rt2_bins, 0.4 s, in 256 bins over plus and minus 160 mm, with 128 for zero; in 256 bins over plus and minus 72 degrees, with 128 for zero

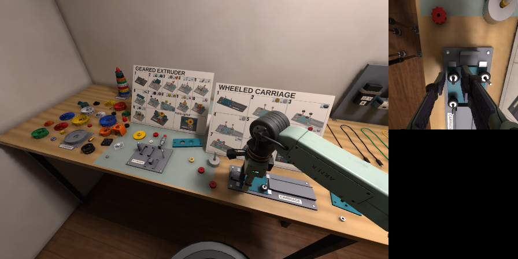R 554 -87 40, 0 0 -100, 100 -2 0, 31. Base. Camera 238 21 522, 73 18 -65, 24 -97 0

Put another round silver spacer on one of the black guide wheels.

0 128 130 151 128 128 128 203 128 128 128
